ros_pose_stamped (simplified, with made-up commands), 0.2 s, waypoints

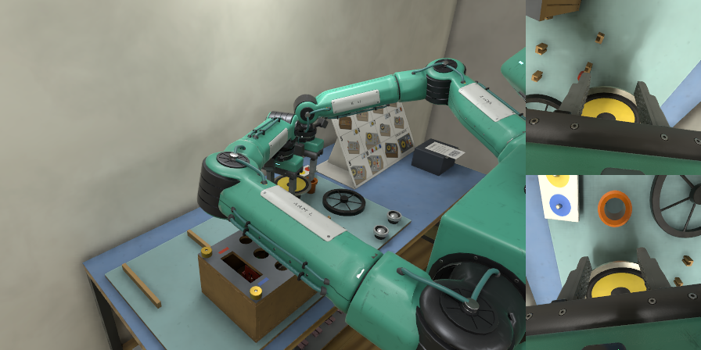R 682 -189 100, -1 4 -100, -97 -23 0, 59. L 653 -69 99, 1 -3 -100, 97 25 0, 57. Base. Camera 15 618 716, 62 -59 -51, -69 -72 0
right_pose: {position: {x: 0.6824, y: -0.1892, z: 0.0995}, orientation: {x: -0.784, y: 0.621, z: 0.016, w: 0.011}}
right_gripper: {position: 0.0586}
left_pose: {position: {x: 0.6533, y: -0.0691, z: 0.0994}, orientation: {x: 0.614, y: 0.789, z: -0.010, w: 0.013}}
left_gripper: {position: 0.0565}
base: {forward: 0.0000, left: 0.0000, turn_left: 0.000}

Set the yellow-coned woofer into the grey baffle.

right_pose: {position: {x: 0.6754, y: -0.1771, z: 0.1383}, orientation: {x: -0.791, y: 0.611, z: 0.021, w: 0.015}}
right_gripper: {position: 0.0562}
left_pose: {position: {x: 0.6465, y: -0.0681, z: 0.1383}, orientation: {x: 0.611, y: 0.792, z: -0.015, w: 0.020}}
left_gripper: {position: 0.0562}
base: {forward: 0.0001, left: -0.0001, turn_left: 0.000}
